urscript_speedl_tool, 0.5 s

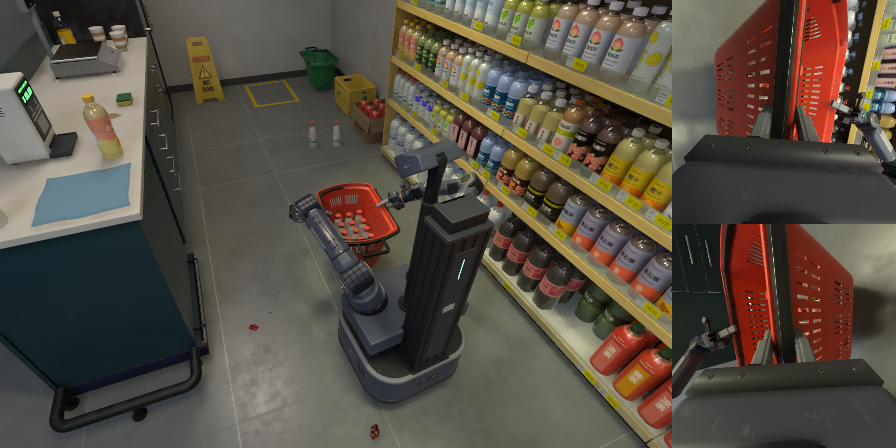R 243 1258 1579, -83 55 8, 56 82 15, 28. L -41 1259 1498, 67 55 50, 55 -82 16, 32. Base. Camera 1664, 0 66 75, 100 0 0

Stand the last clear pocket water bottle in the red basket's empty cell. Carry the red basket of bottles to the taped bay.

speedl(in_tool([0.000, -0.001, -0.001, -0.01, 0.00, -0.01]), a=5) # right
rq_move(255) # right
speedl(in_tool([0.001, -0.001, 0.001, 0.00, 0.00, 0.00]), a=5) # left
rq_move(255) # left
set_base([0.020, 0.000, 0.003])
